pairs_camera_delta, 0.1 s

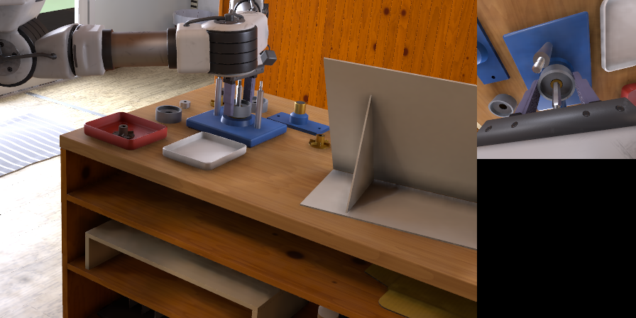R -1 -115 1748, -8 92 37, -60 25 -76, 58. Base. Camera 608, 7 -92 -38

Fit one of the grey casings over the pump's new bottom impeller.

position x=+0 y=+7 z=+3 grip=-12 | base forward=+0 left=+0 turn_left=+0.0
